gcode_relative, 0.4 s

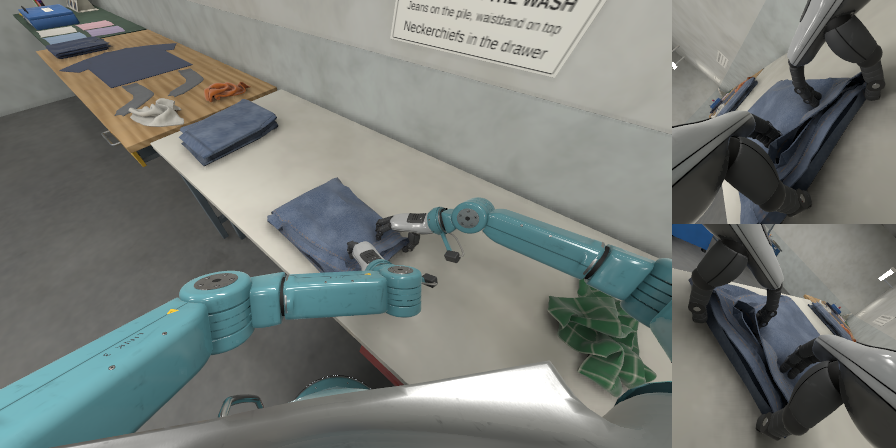R 468 -220 841, 9 13 -99, 57 80 16, 64, tips 15 8 124, 21 87 125, 4 88 125. L 400 -117 842, 15 4 -99, -95 -25 -16, 65, tips 15 -8 124, 21 -88 125, 4 -88 124. Base. Head -8 52. Camera 131 -10 1388, 61 -9 -79, -14 -99 0

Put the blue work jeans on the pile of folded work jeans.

T1 G91 G1 X3.0 Y3.5 Z-1.0 A0.0 B0.0 C0.0 S14.3
T1 M100 (thumb) 0.8 20.6 -4.0
T1 M100 (index) -0.2 -17.4 -3.1
T1 M100 (middle) 0.0 -13.7 -1.3
T2 G91 G1 X4.1 Y1.2 Z0.0 A0.0 B0.0 C0.0 S53.4
T2 M100 (thumb) 0.7 -7.8 -0.4
T2 M100 (index) -0.5 4.9 0.0
T2 M100 (middle) 0.1 3.3 0.3
